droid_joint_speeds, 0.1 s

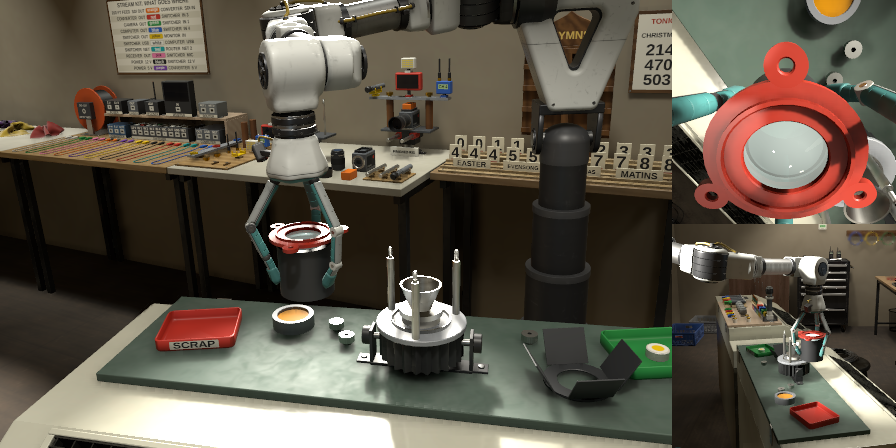R joints 71 68 -77 94 83 -86 -86, 549 -491 1008, -1 1 -100, -37 93 1, 73, tips 0 -42 199, 38 22 199, -38 22 200. Torso joints 495. Base. Camera 1385 -335 1364, -94 -12 -32, -11 99 -5

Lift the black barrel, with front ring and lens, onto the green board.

[-0.25, -0.14, -0.23, -0.23, -0.13, 0.47, -0.03, 0.66, 0.000, 0.000, 0.000, 0.000, 0.000, 0.000, 0.000, 0.000, 0.000, 0.015, 0.000, 0.000, 0.00]
